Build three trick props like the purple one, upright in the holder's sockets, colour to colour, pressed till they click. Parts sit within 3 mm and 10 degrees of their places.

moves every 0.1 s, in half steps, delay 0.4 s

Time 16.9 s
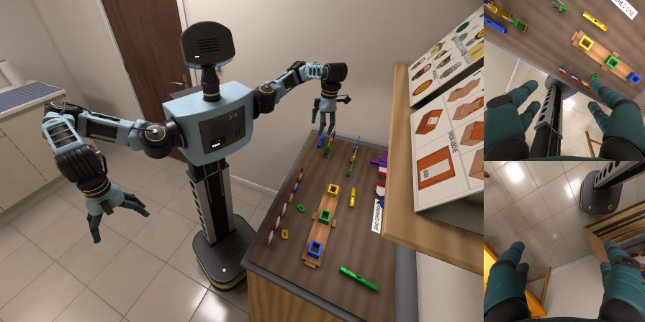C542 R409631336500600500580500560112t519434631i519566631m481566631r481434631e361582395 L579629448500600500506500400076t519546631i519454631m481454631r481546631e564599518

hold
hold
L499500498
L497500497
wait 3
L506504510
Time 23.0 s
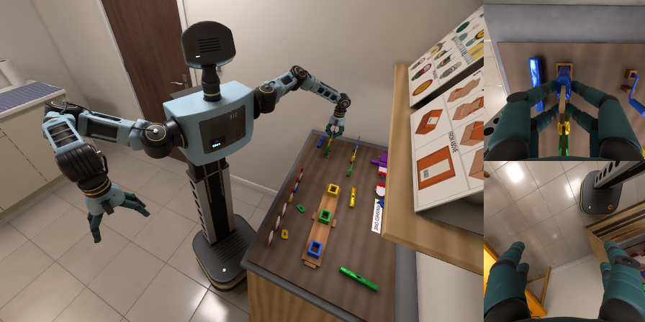C542 R409631336500600500580500560112t519434631i519566631m481566631r481434631e361582395 L631693523500600500588500452014t519514630i519484631m481494627r481506627e561606521

L484370466t500486494m500511494r500489494
L476372446
L467390420i500523490m500511495r500489495
L457412399
L449444382e483490507
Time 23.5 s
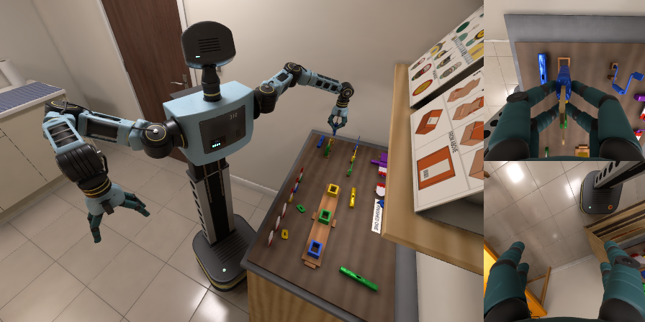C542 R409631337500600500580500560112t519434631i519566631m481566631r481434631e361582395 L629674521501600500588499453014t519514630i519484631m481494627r481506627e555601525

L444470370
L443494363t500487495i500522491m500510495r500490495
L442510362t500488495i500521491m500509495r500491495
L442522362
L442530362t500489496i500520492m500508496r500492496e535508482
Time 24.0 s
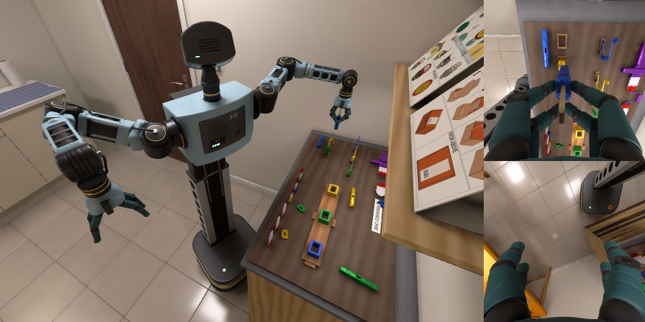C542 R409631336500600500580500560112t519434631i519566631m481566631r481434631e361582395 L621657500501600501588499452014t519514630i519484631m481494628r481506628e550597528

L442534365e545514476
L442538365e556516467
L442538365i500519492e562520461
L442538365
L442534365t500489496m500507497r500493497
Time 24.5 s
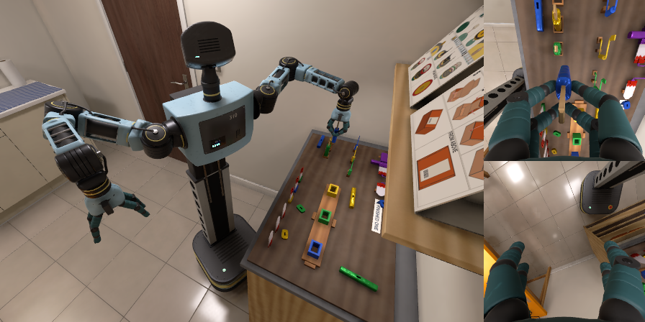C542 R409631336500600500580500560112t519434631i519566631m481566631r481434631e361582395 L609661472501600501588500452015t519515630i519484631m481494628r481506627e555597525

L442530365i500518492
L442526365m500506497r500494497
L442522365t500490496i500518493
L442518365i500517493
L442514365
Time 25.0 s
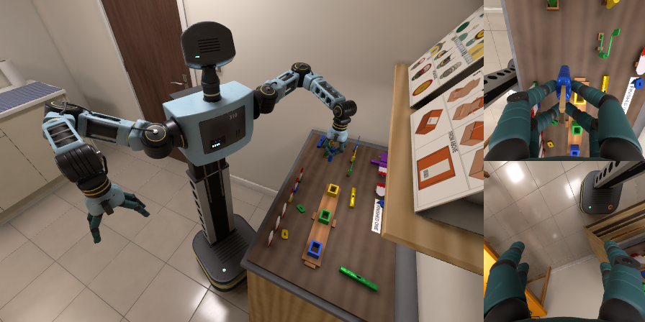C542 R409631336500600500580500560112t519434631i519566631m481566631r481434631e361582395 L598668444500600501588500452015t519515630i519484631m481494628r481506628e569602514

L443510363
L443508363e544538368
L446508363
L446508363
L448510365
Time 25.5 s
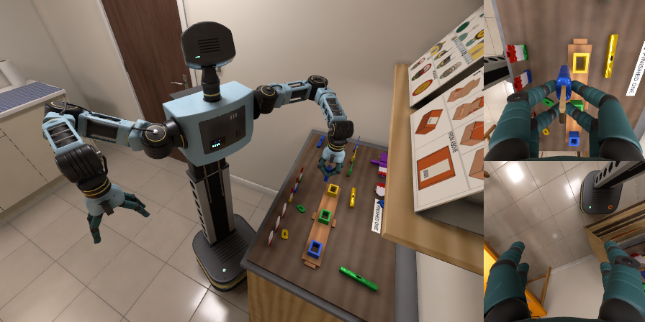C542 R409631336500600500580500560112t519434631i519566631m481566631r481434631e361582395 L586672416500600501588500452015t519515630i519484631m481494628r481506628e584611491

L448510365
L448512365
L449514364
L452518364
L453520365
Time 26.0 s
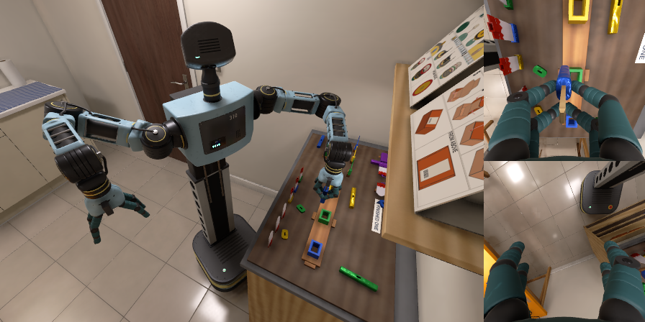C542 R409631336500600500580500560112t519434631i519566631m481566631r481434631e361582395 L575674387500600501588501452015t519515630i519484631m481494628r481506628e588618462

L456524374
L460526386
L471528416
L484526445
L493518474
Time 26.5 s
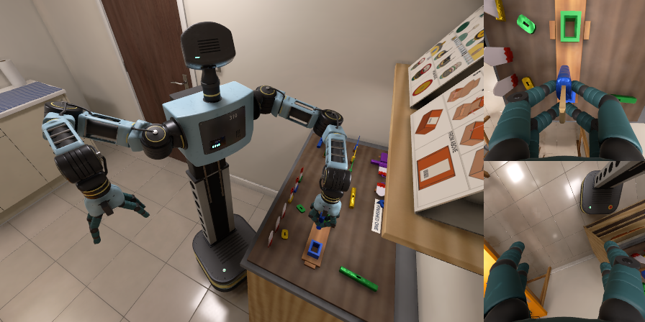C542 R409631336500600500580500560112t519434631i519566631m481566631r481434631e361582395 L564678358500600501588501452015t519515630i519484631m481494628r481506628e578621433

hold
hold
hold
hold
hold
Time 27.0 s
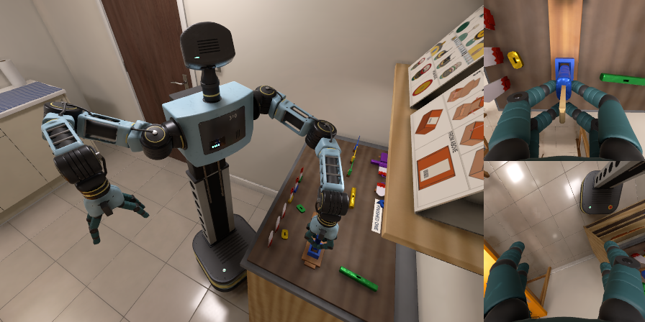C542 R409631336500600500580500560112t519434631i519566631m481566631r481434631e361582395 L560683346500600500588500452015t519515630i519484631m481494628r481506628e570622421

hold
hold
L502498506
L502498509
hold
hold
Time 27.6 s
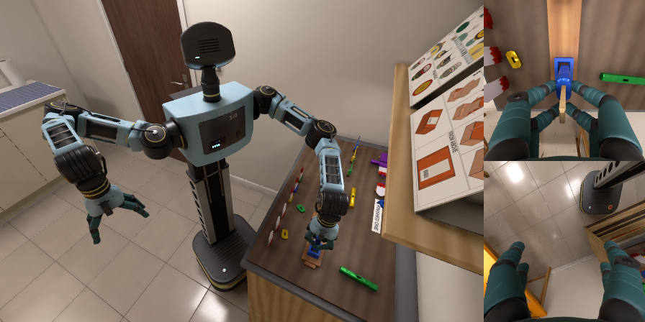C542 R409631336500600500580500560112t519434631i519566631m481566631r481434631e361582395 L560683345500600500588500452015t519515630i519484631m481494628r481506628e570623422

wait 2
L498500501
L498502501501500502500
L498504501
L501506502501500504500
L501508502
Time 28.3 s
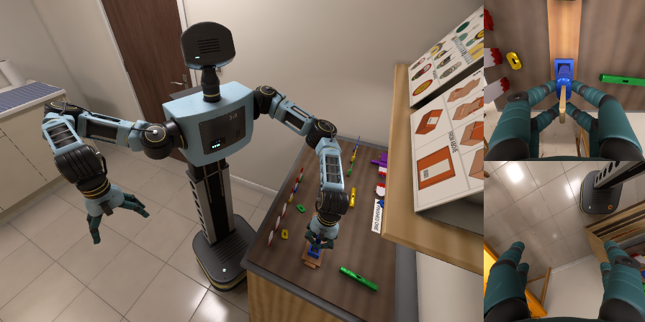C542 R409631336500600500580500560112t519434631i519566631m481566631r481434631e361582395 L560683346500600500588500452015t519515630i519484631m481494628r481506628e570623422

L501512502
L500514503
L500514503
L500514503
L500514503
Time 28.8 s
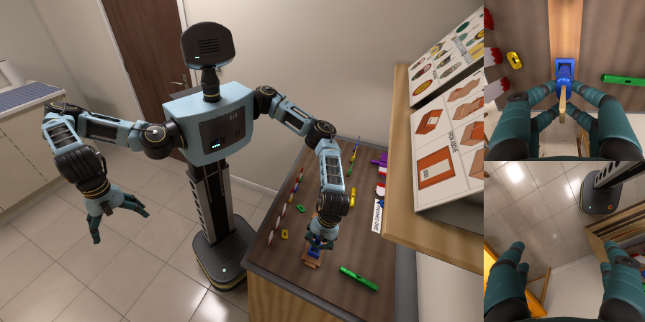C542 R409631336500600500580500560112t519434631i519566631m481566631r481434631e361582395 L560684346498600501588502452015t519515630i519484631m481494628r481506628e570623422

L500514503
L500512503
L500512503
L501514504
L501514504
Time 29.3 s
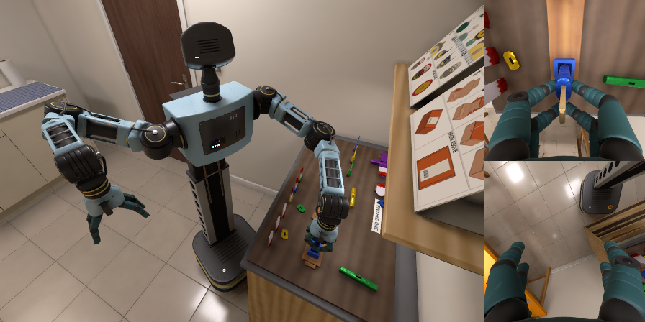C542 R409631336500600500580500560112t519434631i519566631m481566631r481434631e361582395 L560688346498600501588502452015t519515630i519484631m481494628r481506628e569625421

L501514504
L500512503
L500512503
L500508503
hold
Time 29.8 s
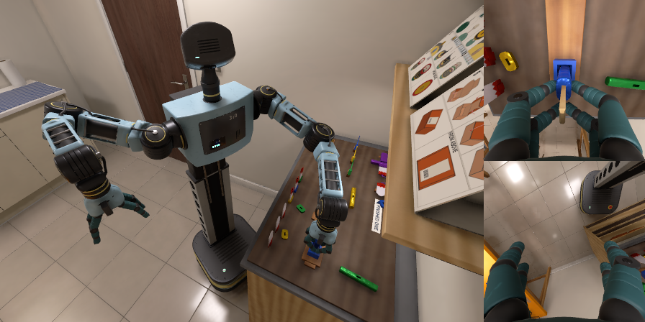C542 R409631336500600500580500560112t519434631i519566631m481566631r481434631e361582395 L560691346498600501588502452015t519515630i519484631m481494628r481506628e568626421

L500498503i500518493
hold
hold
hold
hold
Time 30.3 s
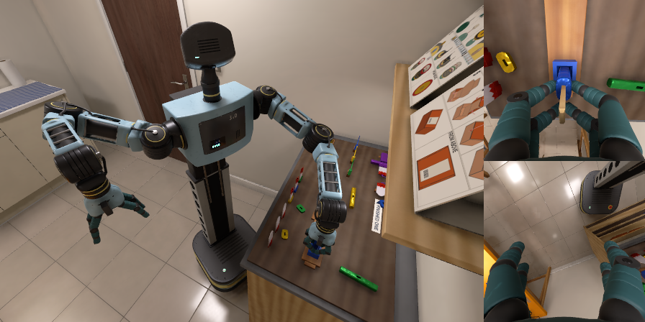C542 R409631336500600500580500560112t519434631i519566631m481566631r481434631e361582395 L560692346498600501588502452015t519515630i519484631m481494628r481506628e568626421

hold
L501498502t500491497i500516493
L501494502t500496499i500507498m500502499r500498499
L501484502t500501500i500499500m500499500r500501500
L500470503t500503500i500497500m500497500r500503500
L501444504t500505500i500495500m500495500r500505500
L500420506t500515500i500486500m500482502r500518502
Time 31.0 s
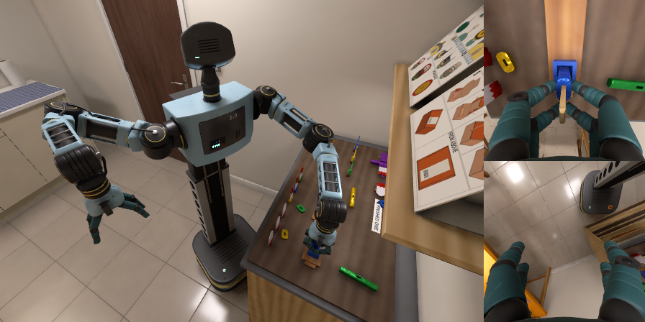C542 R409631336500600500580500560112t519434631i519566631m481566631r481434631e361582395 L560692346498600501588502452015t519515631i519484631m481494628r481506628e568626421

L500408503t500525500i500476500m500469503r500531503
L501414504t500524500i500476500m500467503r500533503
L502436511t500516500
L507458526
L517474552m500494499r500506499
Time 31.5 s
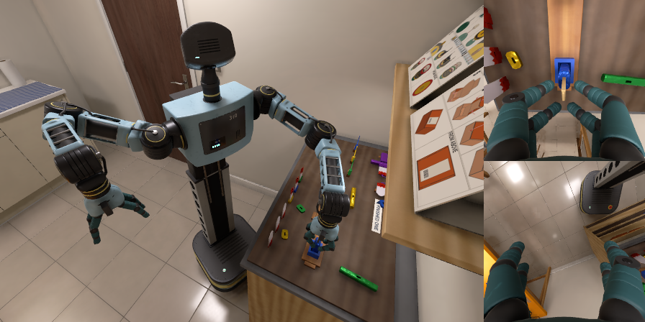C542 R409631336500600500580500560112t519434631i519566631m481566631r481434631e361582395 L560680346498600500588502452043t519530631i519471632m481479630r481521630e570622422

L528482580
L536488607m500498500r500502500
L540492624
L542496636
L544496637
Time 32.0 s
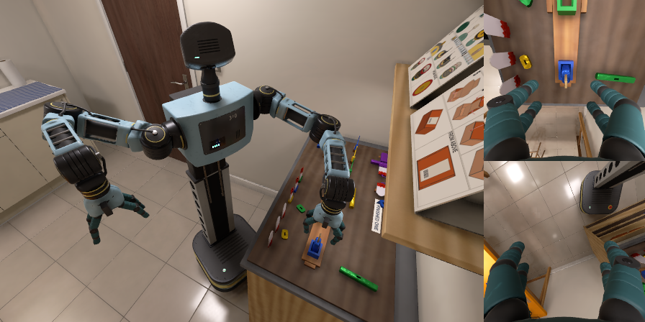C542 R409632336500600500580500560112t519434631i519566631m481566631r481434631e361582395 L562671352498600500588501452075t519546631i519454631m481455631r481545631e576618428

L545500639
L545502639503500500500
L545504639
L545506639
L545508639
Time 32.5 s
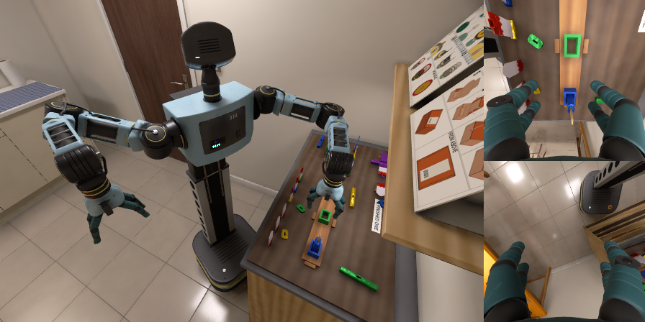C542 R409631336500600500580500560112t519434631i519566631m481566631r481434631e361582395 L571670379499600500588501452075t519546631i519454631m481454631r481546631e587618454

L545510639502500499500
L547510638
L548512636
L548512636
L550512635
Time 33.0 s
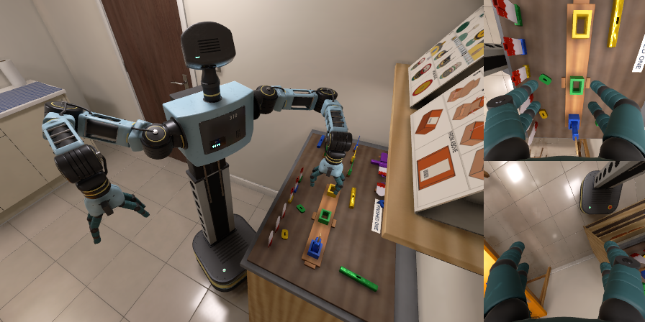C542 R409631336500600500580500560112t519434631i519566631m481566631r481434631e361582395 L581671407499600500588501452075t519546631i519454631m481454631r481546631e586613483

L550512635
L550510635e428456585
L550508635e426464576
L550504632e428466563
L550504632e433466551
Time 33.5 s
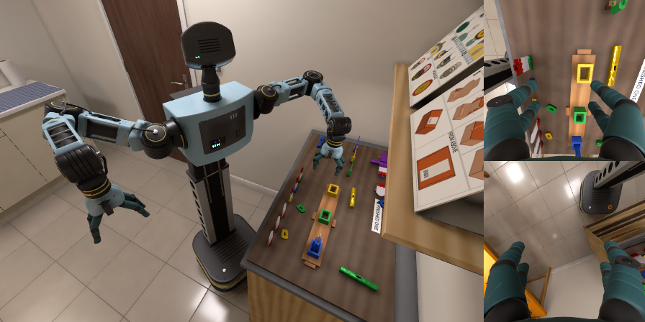C542 R409631336500600500580500560112t519434631i519566631m481566631r481434631e361582395 L591674435499600500588500452075t519546631i519454631m481454631r481546631e575604508

L553502632e438468541
L553500632e444480536
L551498631
L547498623
L544502610
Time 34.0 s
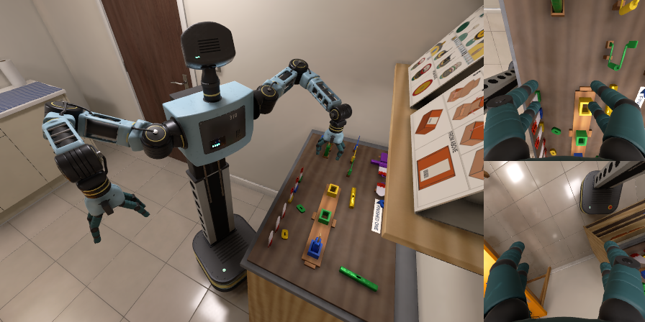C542 R409631336500600500580500560112t519434631i519566631m481566631r481434631e361582395 L602675463499600500588501452075t519546631i519454631m481454631r481546631e560596521

L534504584
L522506558
L511506530500500497500
hold
L500500503
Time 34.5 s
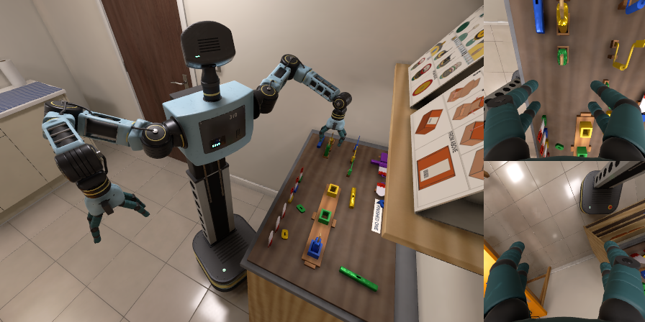C542 R409631336500600500580500560112t519434631i519566631m481566631r481434631e361582395 L612675487499600500588501452075t519546631i519454631m481454631r481546631e552594526

hold
hold
hold
hold
L499500496
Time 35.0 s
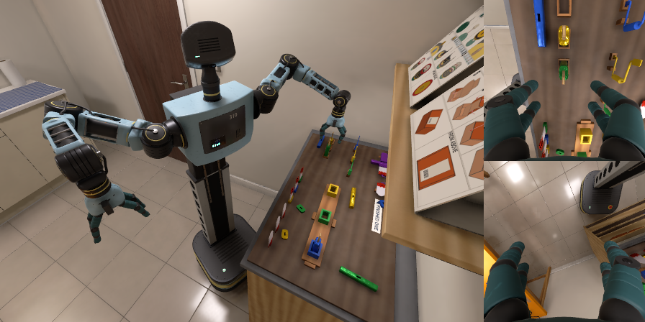C542 R409631336500600500580500560112t519434631i519566631m481566631r481434631e361582395 L614676491500600500588500452075t519546631i519454631m481454631r481546631e551593526

hold
hold
L499500498
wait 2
L497516500t500490500i500510500m500510500r500490500
L497534500t500488500i500511500m500511500r500489500
L497558503t500488500i500511500m500511500r500489500
L497572503t500488500i500511500m500511500r500489500e525518489
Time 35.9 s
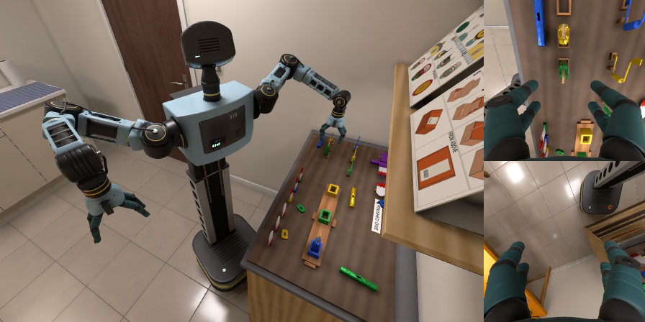C542 R409631336500600500580500560112t519434631i519566631m481566631r481434631e361582395 L614676491500600500588500452075t519546631i519454631m481454631r481546631e552593526

L498576501503500500500t500488500i500512500m500512500r500488500e525520489
L498568501t500488500i500512500m500512500r500488500
L499552498t500487500i500513500m500513500r500487500
L498538501t500494500i500513500m500513500r500487500
L497522500t500494500i500506500m500506500r500494500
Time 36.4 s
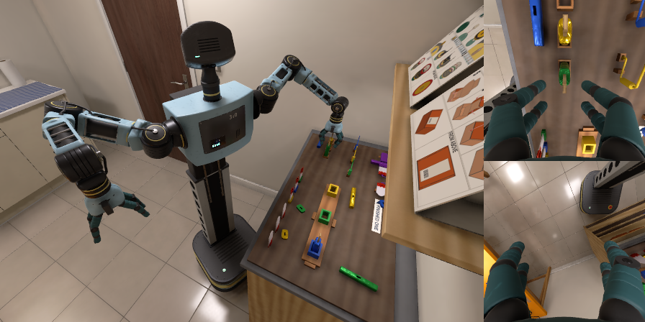C542 R409631336500600500580500560112t519434631i519566631m481566631r481434631e361582395 L613687491500600500588500452043t519528631i519469632m481469631r481531631e555596524

Lt500496500i500506500m500506500r500494500
Lt500495499i500506498m500506498r500494498
Lt500490496i500516493m500514494r500486494
L500500500t500485493i500524489m500520490r500480490
L500498500t500488494i500520491m500514493r500486493
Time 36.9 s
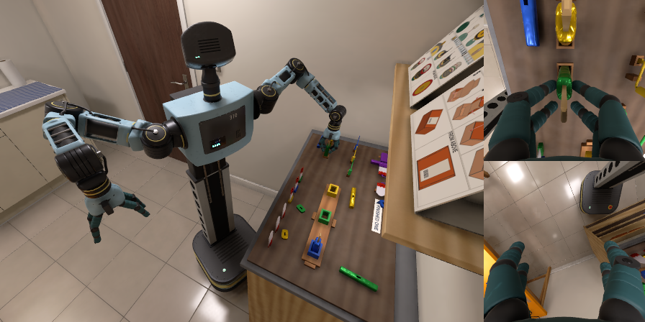C542 R409631336500600500580500560112t519434631i519566631m481566631r481434631e361582395 L613695491500600501588501452018t519517632i519482632m481482632r481518632e558598523

L500486500t500489495i500518492m500507497r500493497
L500474500
L499456498t500487495i500522490m500509496r500491496
L498446494t500486494i500523488m500511494r500489494
L494442478
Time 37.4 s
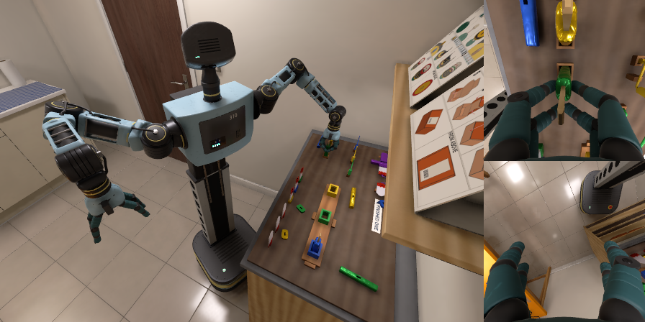C542 R409631336500600500580500560112t519434631i519566631m481566631r481434631e361582395 L613695491500600501588501452015t519515630i519484631m481494627r481506627e558597523

L489446457i500523489
L481456424e506504498
L474468395
L468478373
L463486364498500501500
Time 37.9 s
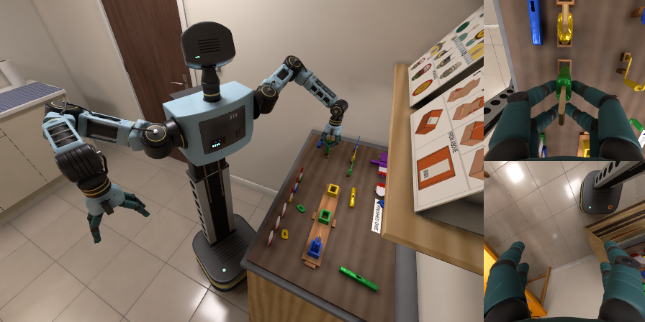C542 R409631336500600500580500560112t519434631i519566631m481566631r481434631e361582395 L612685488500600501588500453014t519515630i519484631m481494627r481506627e555595524

L459492363
L456494363
L456496363
L453494362
L452496364
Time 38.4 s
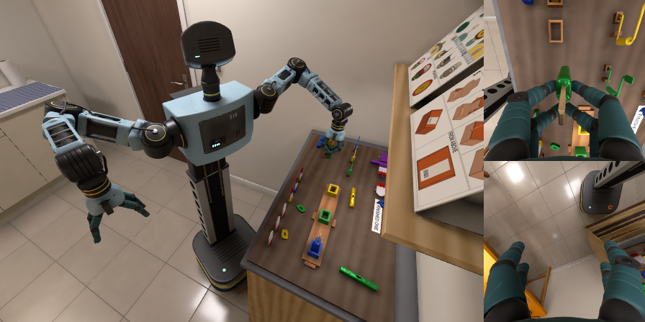C542 R409631336500600500580500560112t519434631i519566631m481566631r481434631e361582395 L606680464500600501588501453014t519515630i519484631m481494627r481506627e562598520

L450496365497500500500
L450498365
L452500364
L452502364
L455504364e542542378
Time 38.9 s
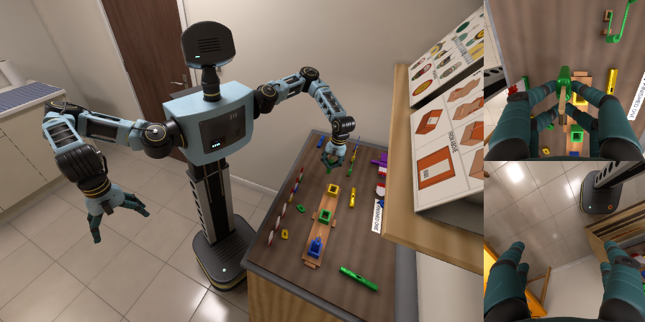C542 R409631336500600500580500560112t519434631i519566631m481566631r481434631e361582395 L596679435500600501588501453014t519515630i519484631m481494627r481506627e576605506

L458506364e532538373
L459506366e521534367
L463508373e511528373
L466510386
L474514413
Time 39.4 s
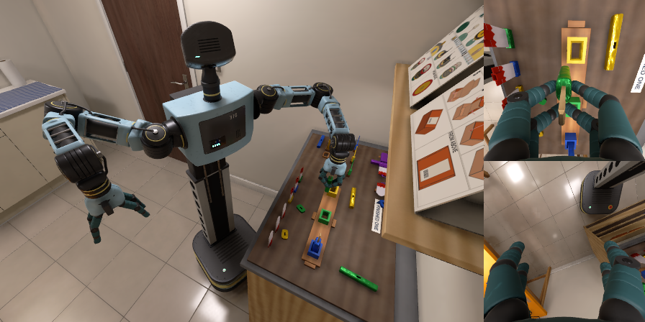C542 R409631336500600500580500560112t519434631i519566631m481566631r481434631e361582395 L587680406499600501588501453014t519515630i519484631m481494627r481506627e586615482

L482514441
L492510470
hold
hold
hold
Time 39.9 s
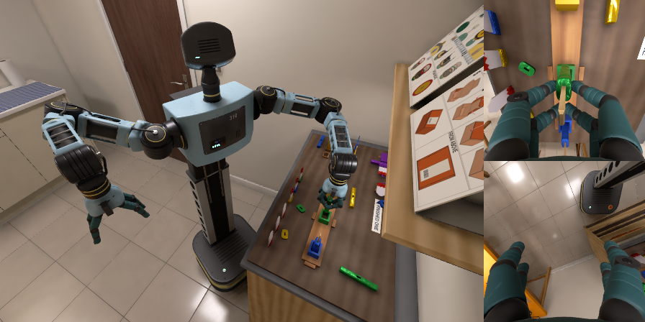C542 R409631336500600500580500560112t519434631i519566631m481566631r481434631e361582395 L580682384500600501588501452014t519515630i519484631m481494627r481506627e587620460

hold
hold
hold
L500498506
hold
hold
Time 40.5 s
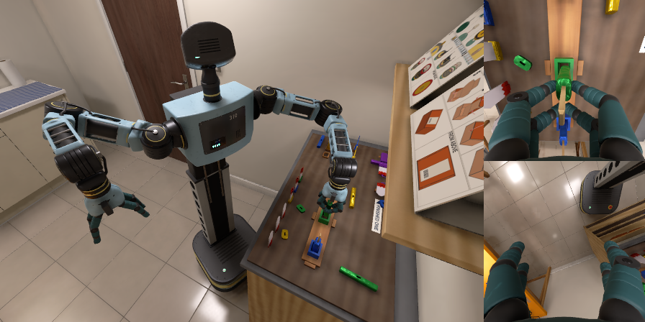C542 R409631336500600500580500560112t519434631i519566631m481566631r481434631e361582395 L580683382500600500588500452014t519515630i519484631m481494627r481506627e587620458

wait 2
L500500503
L498504501501500502500
L498506501503500503500
L498510501
L501510502501500504500
L500512503
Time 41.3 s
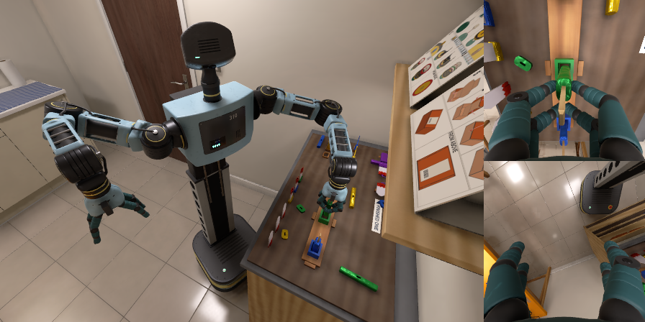C542 R409631336500600500580500560112t519434631i519566631m481566631r481434631e361582395 L580683382500600500588500452014t519515630i519484631m481494627r481506627e587620458

L500512503
L498514501
L498514501
L498514501
L500514503
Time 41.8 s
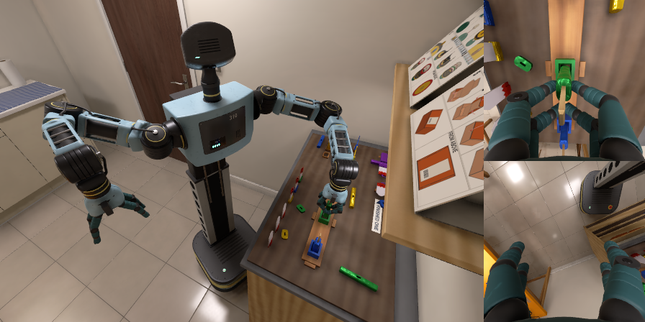C542 R409631336500600500580500560112t519434631i519566631m481566631r481434631e361582395 L580686382497600501588503452014t519515630i519484631m481494627r481506627e587621458

L500514503
L500514503
L500514503
L500514503
L500514503
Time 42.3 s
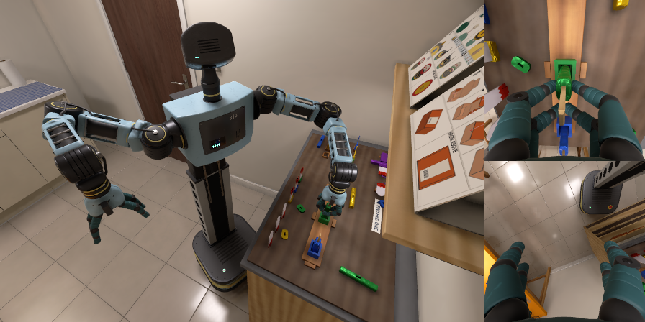C542 R409631336500600500580500560112t519434631i519566631m481566631r481434631e361582395 L580689382497600501588503452014t519515630i519484631m481494627r481506627e586623457

L498514501
L498512501
L500508503
L500504503
hold
